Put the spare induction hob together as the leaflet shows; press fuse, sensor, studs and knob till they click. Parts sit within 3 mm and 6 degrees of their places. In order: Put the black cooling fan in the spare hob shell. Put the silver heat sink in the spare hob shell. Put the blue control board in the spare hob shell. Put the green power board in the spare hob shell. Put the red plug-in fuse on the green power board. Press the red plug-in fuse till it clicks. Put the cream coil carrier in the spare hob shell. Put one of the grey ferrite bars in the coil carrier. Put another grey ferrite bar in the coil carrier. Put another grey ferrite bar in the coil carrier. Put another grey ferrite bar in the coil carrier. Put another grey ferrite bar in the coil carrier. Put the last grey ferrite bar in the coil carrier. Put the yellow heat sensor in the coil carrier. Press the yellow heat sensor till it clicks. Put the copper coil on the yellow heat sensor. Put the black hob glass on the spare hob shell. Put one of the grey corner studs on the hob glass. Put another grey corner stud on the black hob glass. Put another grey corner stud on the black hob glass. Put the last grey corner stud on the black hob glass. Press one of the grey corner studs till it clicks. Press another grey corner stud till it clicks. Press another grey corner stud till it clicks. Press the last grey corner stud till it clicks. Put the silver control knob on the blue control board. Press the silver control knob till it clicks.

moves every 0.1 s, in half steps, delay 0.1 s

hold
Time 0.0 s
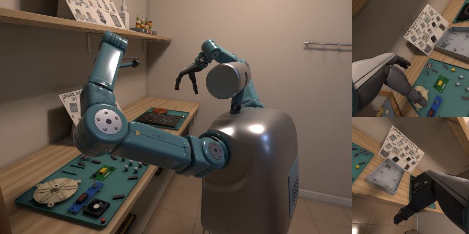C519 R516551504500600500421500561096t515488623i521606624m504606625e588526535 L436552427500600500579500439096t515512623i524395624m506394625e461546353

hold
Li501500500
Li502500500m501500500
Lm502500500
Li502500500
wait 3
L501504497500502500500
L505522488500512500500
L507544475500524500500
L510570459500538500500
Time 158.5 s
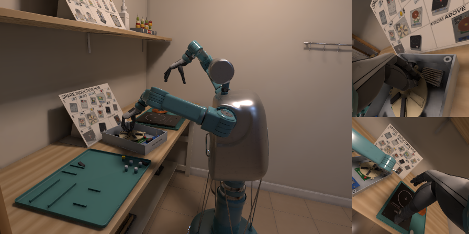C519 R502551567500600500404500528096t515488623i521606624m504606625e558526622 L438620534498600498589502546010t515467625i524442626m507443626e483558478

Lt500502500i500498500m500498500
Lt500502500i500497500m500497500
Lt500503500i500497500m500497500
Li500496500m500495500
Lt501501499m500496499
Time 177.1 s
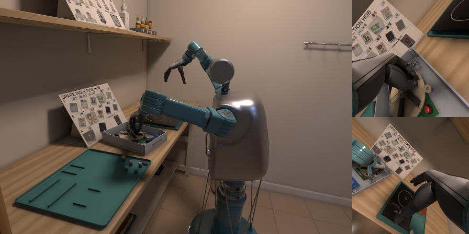C519 R502551567500600500404500528096t515488623i521606624m504606625e558526622 L449620536498600501586502450011t514467625i524442626m506441626e481556452

Lt500502500i500498500m500498500
Lt500502500i500497500m500497500
Lt500503500i500497500m500496500
Lt500504500i500495500m500495500
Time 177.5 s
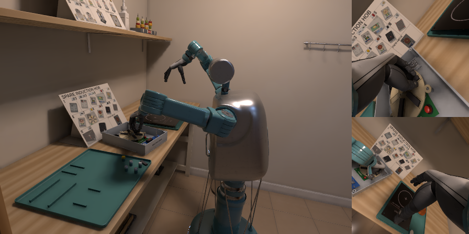C519 R502551567500600500404500528096t515488623i521606624m504606625e558526622 L449620536498600501586502450014t515469625i524440626m506440626e481556452

Lt500502499
Lm500498499
hold
hold
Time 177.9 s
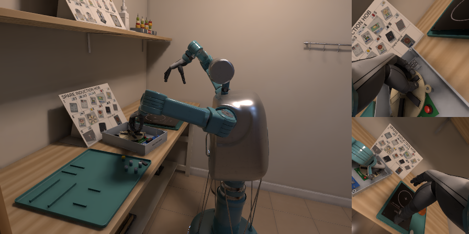C519 R502551567500600500404500528096t515488623i521606624m504606625e558526622 L449620536498600501586502450021t515472624i524435625m506435625e481555452

hold
Li500500499
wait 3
L500486500
L500474500
L498480501
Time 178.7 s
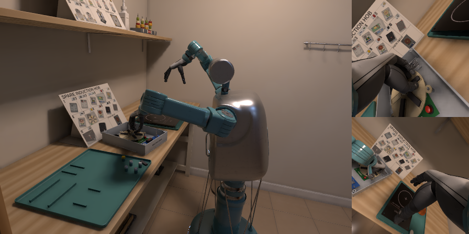C519 R502551567500600500404500528096t515488623i521606624m504606625e558526622 L449618536498600501586502450022t515472624i524435625m506435625e481554452

hold
L500500500
hold
hold
Lt500504501i500494502m500503498
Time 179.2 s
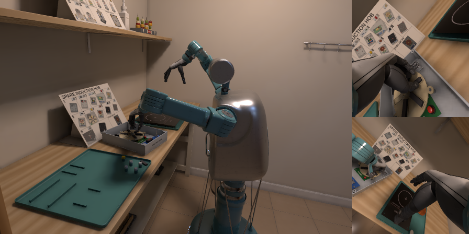C519 R502551567500600500404500528096t515488623i521606624m504606625e558526622 L449617536498600501586502450022t515472624i524435625m506435625e481554452

Lt500516502i498481503m499515486
Lt500530501i497468501m499522467
Lt501535498i494467497m499518460
Lt501527497i494477496m500508467
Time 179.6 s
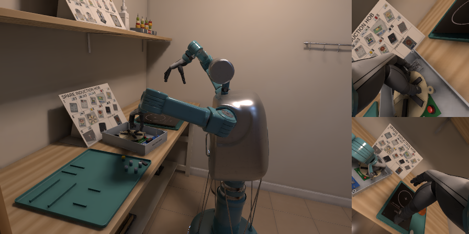C519 R502551567500600500404500528096t515488623i521606624m504606625e558526622 L449617536498600501586502450044t514491626i522411628m505454602e481554452

Li495489497m501501484
Li497496499m501500494
Lm501499496
L501498497t500493501i499502501m500499496
L505486484498494501500t500489501i500508501
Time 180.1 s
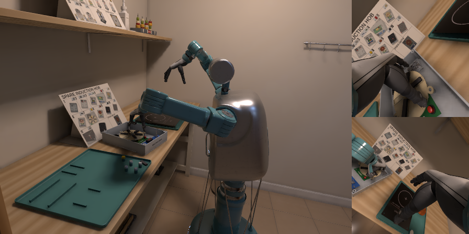C519 R502551567500600500404500528096t515488623i521606624m504606625e558526622 L449617536498600501586502450071t515512623i516395624m506457577e481554451

L510476465496486499500t500488501i500513502
L518476436495472497500t500487500i500512501e516470464
L525482413493462498500t500488500e519470454
L527488399491456497500t499487500i499507499e520476450
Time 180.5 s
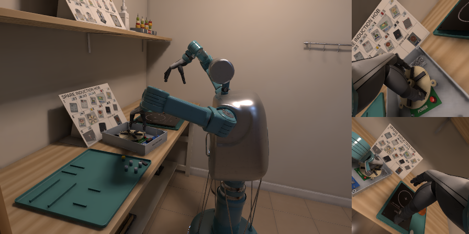C519 R502551567500600500404500528096t515488623i521606624m504606625e558526622 L451613528498600499591501460052t516499624i516408627m506457575e483550447

L528494395490454495500t500486500i500509499e521482445
L529496392492452494500t500487500i500510500e521488447
L531500392492452494500t500490500i500511500e523492445
L529502392491454492500t500491500i500512500e525494446
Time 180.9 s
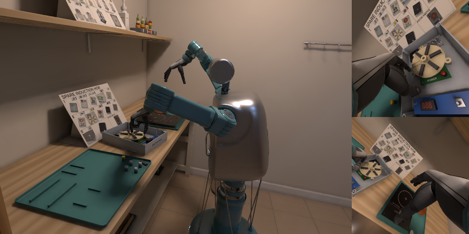C519 R502551567500600500404500528096t515488623i521606624m504606625e558526622 L459611503503600493600496497029t515481624i515418625m506457575e489546432

L529504392491454492500t500492500i500512500
L529506392493454492500t500492500i500513500
L528512393493454490500t500499499i500504499m500500499
L527522397493456490500t500501500i500502500m500499500
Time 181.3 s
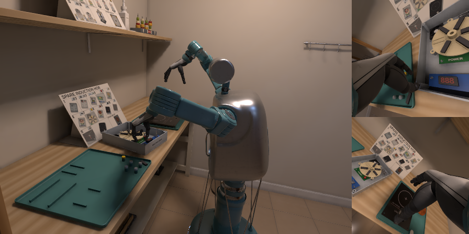C519 R502551567500600500404500528096t515488623i521606624m504606625e558526622 L465612480512599491595492530013t515472625i515433626m506457575e495548419

L525530406495460491500t500500499i500502500e530524447
L519534433496470495500t500495499i500507499m500500499
L511534461497482497500t500499500i500502500m500501500
L505528482497492497500i500501499m500501500
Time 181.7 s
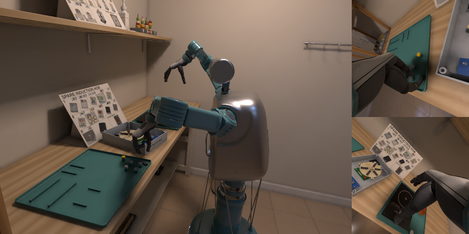C519 R502551567500600500404500528096t515488623i521606624m504606625e558526622 L470617464518598492584488552011t515472624i515435625m506456574e499552411

L501518491499496498500t500497500i500504499m500500499
L499508498t500501500i500499500m500499500
L500504500t500497500i500503500
Lt500500501i500498501m500500501
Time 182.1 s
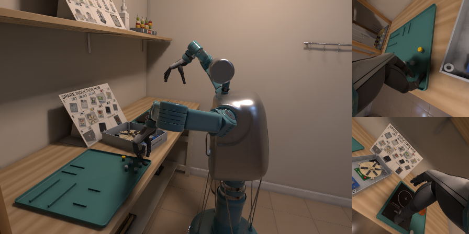C519 R502551567500600500404500528096t515488623i521606624m504606625e558526622 L470621461520598493582487556007t515470624i516439624m506457573e499555410

L500502500t500497500i500501500
Lt500500501i500498500
hold
Lt500501500
hold
L500500500501500502500
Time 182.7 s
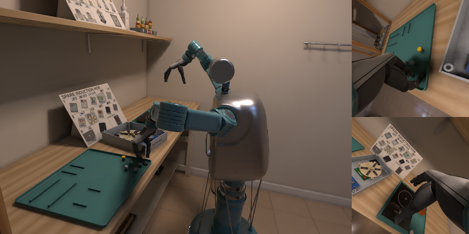C519 R502551567500600500404500528096t515488623i521606624m504606625e558526622 L470622461520598492582488556008t515470625i516437625m506457574e499555410

L499502498506500505500
L499506496511500507500
L499508498508500506500
L502508499
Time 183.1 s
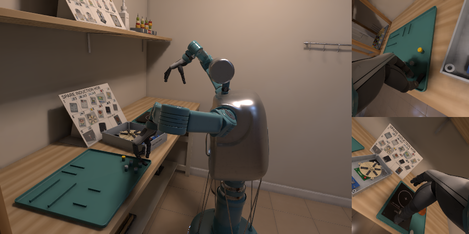C519 R502551567500600500404500528096t515488623i521606624m504606625e558526622 L470623461516599497582488555008t515470624i516437625m506457574e501557407

L500512500
L500518500
L500520500
L500518500
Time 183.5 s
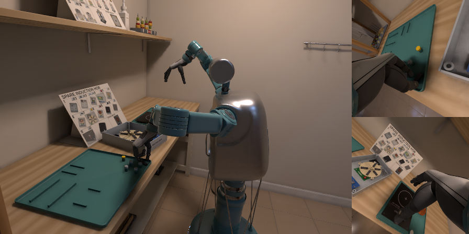C519 R502551567500600500404500528096t515488623i521606624m504606625e558526622 L470626461516599498582488555008t515470624i516437625m506457574e501558407

L500514500
L500508500
L500504500
L500504500502500499500i499499501
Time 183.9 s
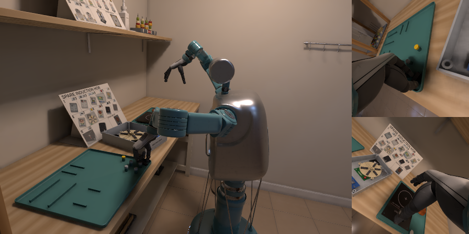C519 R502551567500600500404500528096t515488623i521606624m504606625e558526622 L470628461516599497582488555008t515470624i516437625m506457574e500559407

hold
hold
L503504501494500508500t500497500i500501501
L503504501490500514500t500495500i500504500
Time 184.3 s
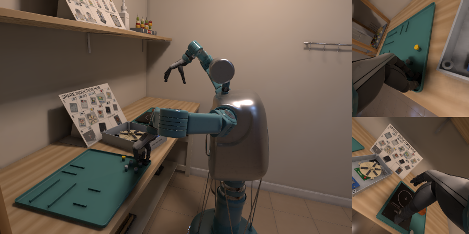C519 R502551567500600500404500528096t515488623i521606624m504606625e558526622 L470628461513599497583491556007t515469624i515438625m506457574e500559408

L503504501493502511500i501504500
Lt500495500i501506500
Lt500499499i500502499
Lt501495498i501506498m500500499
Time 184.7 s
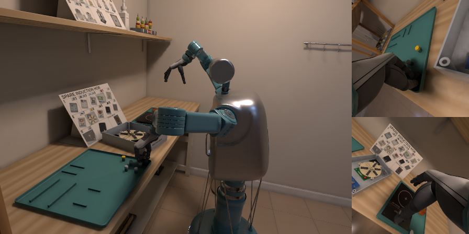C519 R502551567500600500404500528096t515488623i521606624m504606625e558526622 L470628461508599493583497555003t515466625i516441626m506457574e499558409

Lt501490497i502510496m500500497
Lt501488496i502511496
Lm500500497
Lm500500497
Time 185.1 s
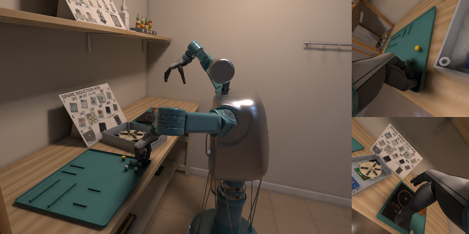C519 R502551567500600500404500528096t515488623i521606624m504606625e558526622 L470628461508599493583497555001t515465624i516442625m506456572e499558409

Lt501490497m500500497
Lm500500497
L500500500
L500496500m500500497
L500492500
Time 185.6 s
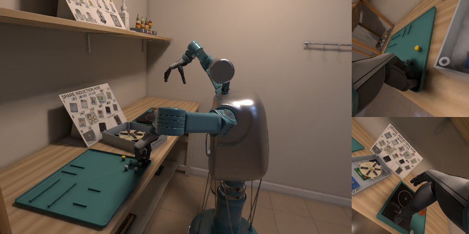C519 R502551567500600500404500528096t515488623i521606624m504606625e558526622 L470628461509599493583497555001t515465624i516442625m506456568e499558409

L500488500
L502484499m500500497
L500480500e505486503
L500480500m500499498
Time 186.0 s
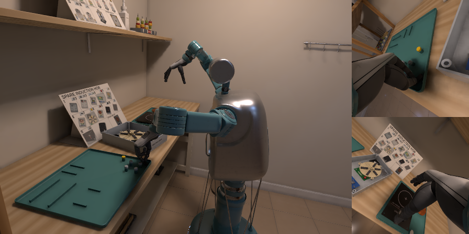C519 R502551567500600500404500528096t515488623i521606624m504606625e558526622 L470625461508599493583497555000t516459622i517448623m506456564e500557409

L500480500t499504502i499494503m500500510
L500482500t499502502i499497503
L500488500t499500502i499499502
Lt500497501i500504500
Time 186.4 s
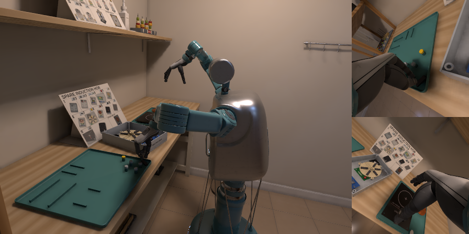C519 R502551567500600500404500528096t515488623i521606624m504606625e558526622 L470621461508599493583496555000t515462624i516444626m506456573e500555408

Lt500495500i501505499
Lt501496499i501505499
Lt501492497i502509497m500500498
L500500500t501493497i501508497m500500497
L500500500496500501500t500495498i500505498
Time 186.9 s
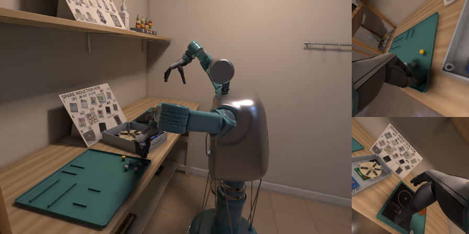C519 R502551567500600500404500528096t515488623i521606624m504606625e558526622 L470621461508599493583497555000t515459624i517448625m506456573e501555408

L501500502490502501500t500502500i499498500m500501500
L501500504487502500500t500509500i499490500m500500502
L501500504485502500500t500511500i499488500m500500503
L501500504487502500500i499490500
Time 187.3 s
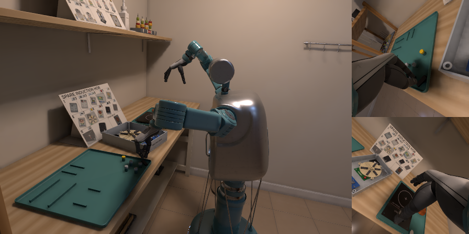C519 R502551567500600500404500528096t515488623i521606624m504606625e558526622 L470621461508599486584501554000t515463624i516444625m506456573e498554411

L501500502492502500500
L501500502494500500500
hold
L500500500500500500500
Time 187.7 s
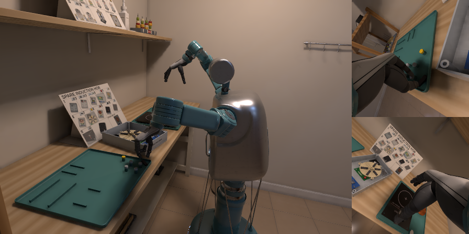C519 R502551567500600500404500528096t515488623i521606624m504606625e558526622 L471621461508598480584504553009t515470624i515436625m506456574e495552416

hold
hold
hold
L500512500
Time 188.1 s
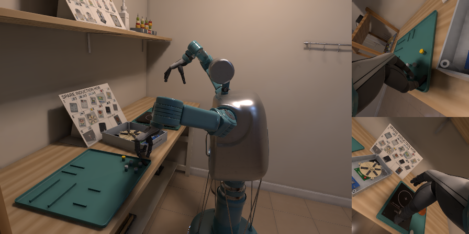C519 R502551567500600500404500528096t515488623i521606624m504606625e558526622 L471621461508598480584504553009t515470624i515436625m506456574e496552415

L500522500
L500524500
L500520500
L500520500
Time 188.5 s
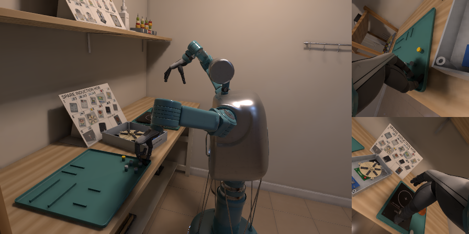C519 R502551567500600500404500528096t515488623i521606624m504606625e558526622 L471625461508598480584504553009t515470624i515436625m506456574e494555416

L500518500
L500514500
L500508500
L500504500
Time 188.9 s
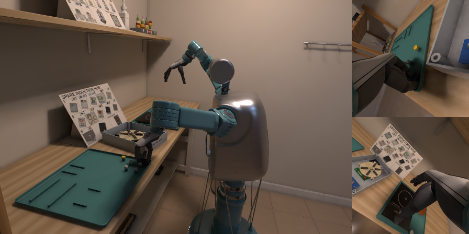C519 R502551567500600500404500528096t515488623i521606624m504606625e558526622 L471628461508598480584504553009t515470624i515436625m506456574e494556416

Lt501500500
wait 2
Lt501496500i500504500
hold
Li500504500
Lt501496500i501504500
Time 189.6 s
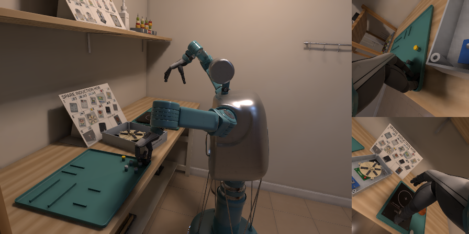C519 R502551567500600500404500528096t515488623i521606624m504606625e558526622 L471628461508598480584504553006t514468624i515439625m506456574e494556416

Lt501496500i501504500
Lt501496500i501505500
Lt501498499i500502499
Lt501494498i500505498m500500498
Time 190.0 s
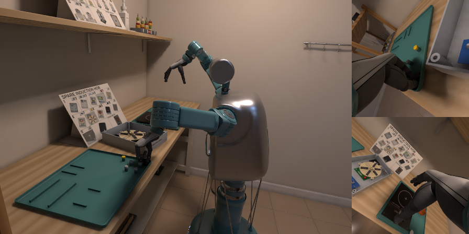C519 R502551567500600500404500528096t515488623i521606624m504606625e558526622 L471628462508598480584504553003t514467625i516442626m506456574e494556416

Li501506498m500500497
Lt502493498i501506498
Lm500500497
Lm500500497
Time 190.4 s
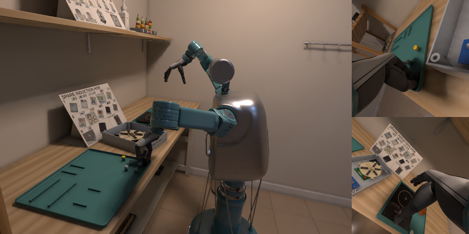C519 R502551567500600500404500528096t515488623i521606624m504606625e558526622 L471628461508598480584504553002t514467624i516443625m506456571e494556416

Lm500500497
L499502498m500500497
L499498498
L500494500m500500497
L500490500t501494499i501504499m500500497
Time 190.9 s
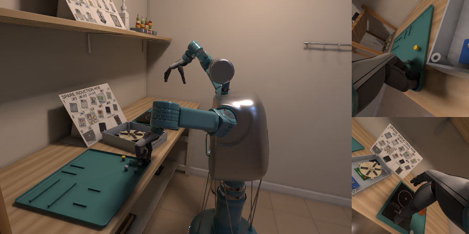C519 R502551567500600500404500528096t515488623i521606624m504606625e558526622 L471628461508598480584504554003t515467624i516443625m507456567e494556416

L500484500t500496499i500503499m500500498e505484503
L500482500m500500501e506486498
L500480500e506490498
L500478500
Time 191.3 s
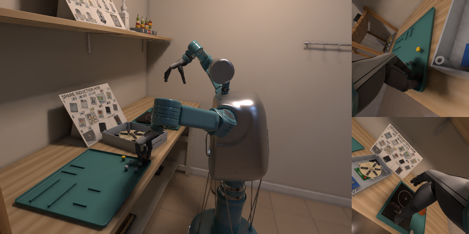C519 R502551567500600500404500528096t515488623i521606624m504606625e558526622 L471624461508598480584504553003t515467624i516442625m507456567e495553416

L500482500
L500492500
hold
hold
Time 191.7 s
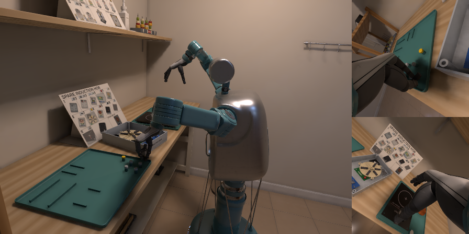C519 R502551567500600500404500528096t515488623i521606624m504606625e558526622 L471622461508598480584504553003t515467624i516442625m507456567e496552415

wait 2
L484490497500512500500
L465482494500526500500
L443486491500544500500
L425492488500558500500e537540443
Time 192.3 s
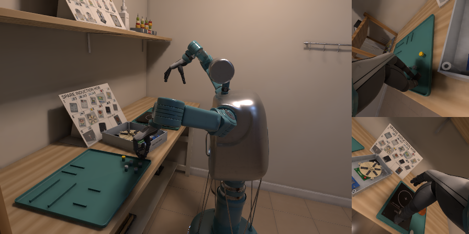C519 R502551567500600500404500528096t515488623i521606624m504606625e558526622 L467620461506598480589504546003t515467624i516442625m507456567e498553413

L416496484502564499500e540552441
L415500482502566499500e540550448
L413504483501568502500t500495499m500500501
L416510484501566502500i501505499
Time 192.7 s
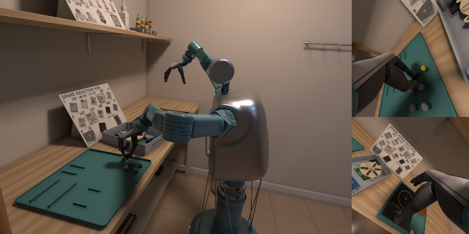C519 R502551567500600500404500528096t515488623i521606624m504606625e558526622 L447619457497598480600503496003t515467624i516442625m507456567e507563400

L424526486503558501500t500494499m500500499
L438538488503548501500t501494498i501507498m500500498
L460540492501530502500t501493498
L482532497501514502500m500500498
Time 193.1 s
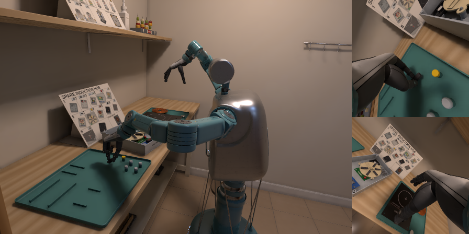C519 R502551567500600500404500528096t515488623i521606624m504606625e558526622 L433624455489598483592503460002t514466624i516442626m507456567e508566399

L496518501t501494499i501506498
Lt501496499i501504499m499500500
Lm500500502
hold
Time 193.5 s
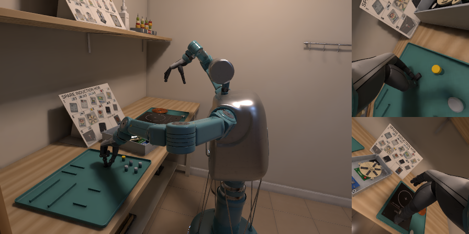C519 R502551567500600500404500528096t515488623i521606624m504606625e558526622 L431628455487598484589504455003t514467624i516443625m507456565e507568399

Lt500496499i500503499
Lt500499500i500501500m500500499
Lt500501500i500499500
Lt500502500i500499500
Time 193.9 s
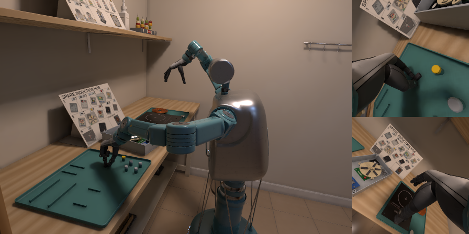C519 R502551567500600500404500528096t515488623i521606624m504606625e558526622 L431628455487598484589504455004t514467624i516442626m507456566e507568399

Lt500502500i500498500
Lt500503500i499497500
Lt500504500i499494500m500500501
Lt500502500m500500502
Lt501501500m500499504
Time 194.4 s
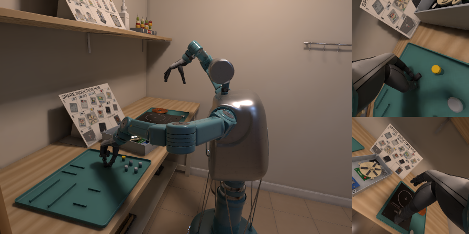C519 R502551567500600500404500528096t515488623i521606624m504606625e558526622 L431628455487598484589504455010t514471624i515438626m507456566e507568399

hold
Lm500500502
Lm500500502
Lm499500502
hold
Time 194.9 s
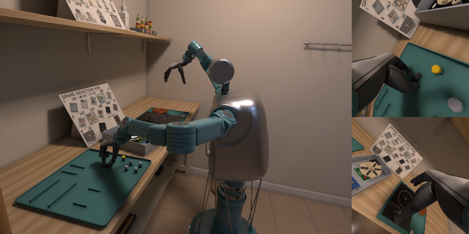C519 R502551567500600500404500528096t515488623i521606624m504606625e558526622 L431628455487598484589504455012t515471624i515435626m507455571e507568399

Lm500500502
L500498500
L500480500
L500466500m500501501
L500474500
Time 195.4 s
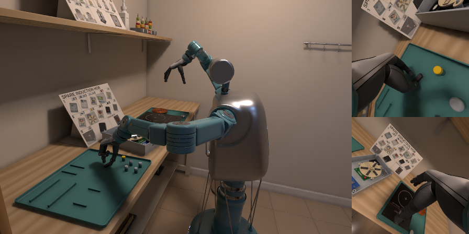C519 R502551567500600500404500528096t515488623i521606624m504606625e558526622 L431625455487598484589504455012t515471624i515435626m507455572e507567399

L500490500m500501501
Lm500500501
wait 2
Lt500504501i500494501m499500505
Lt500516502i501481502m499498520
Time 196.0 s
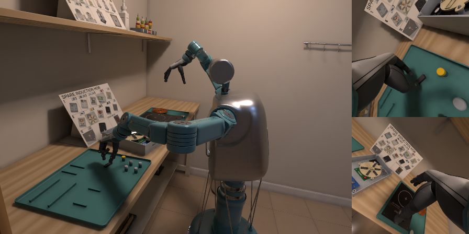C519 R502551567500600500404500528096t515488623i521606624m504606625e558526622 L431623455487598484589504455012t515472625i515434626m506456575e508567398

Lt500530501i504469501m498478542
Lt500535498i507467497m498446545
Lt500527496i506477496m501446530
Li505489497m502458510
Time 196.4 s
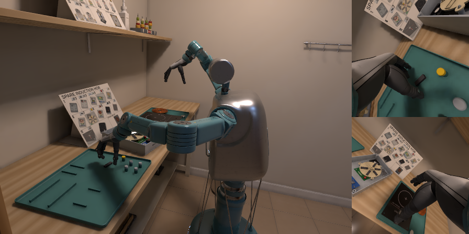C519 R502551567500600500404500528096t515488623i521606624m504606625e558526622 L431623455487598484589504455074t515502625i520402627m504425622e508567398

Lm502480500
Lm501491500
Lt500499501i501500500m500501500
L499496498507502496500t500487502i501506501m500509500
